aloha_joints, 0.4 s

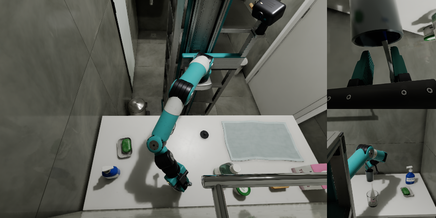R joints 31 67 61 -50 28 138, 850 -262 137, 49 49 -72, -71 71 0, 33. Torso joints 914. Camera 890 -394 915, -51 7 -86, 6 100 4
[0.549, 1.167, 1.062, -0.868, 0.488, 2.403, 0.35, 0.914]

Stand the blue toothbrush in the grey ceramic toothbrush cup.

[0.616, 1.068, 1.141, -0.916, 0.532, 2.392, 0.35, 0.914]
